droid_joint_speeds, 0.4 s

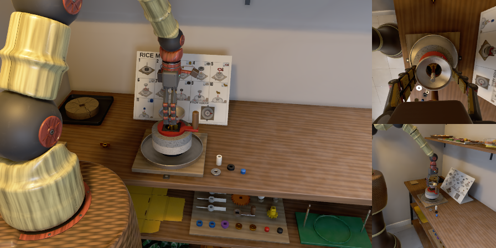R joints 28 31 33 76 0 39 -106, 593 -298 182, -1 0 -100, 98 -22 -1, 95. Torso joints 397. Base. Camera -502 -225 840, 84 -9 -54, -11 -99 1

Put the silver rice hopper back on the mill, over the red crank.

[0.00, 0.01, 0.00, 0.00, 0.00, -0.01, 0.00, 0.35, 0.000, 0.000, 0.000, 0.000]
